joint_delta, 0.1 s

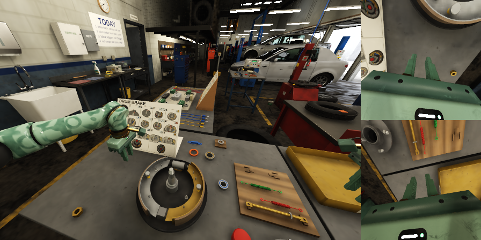R joints 128 69 -118 105 -114 109 -91, 444 -393 1064, 0 -1 -100, 100 -1 0, 24. L joints 86 64 -80 105 -131 112 94, 464 340 988, 1 0 -100, -100 1 -1, 24. Torso joints 334. Base. Head 14 31. Camera 155 22 1395, 83 21 -51, 25 -97 0

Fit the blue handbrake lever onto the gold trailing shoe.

R500501500500500500499500 L501499500501499501502500 B500500492
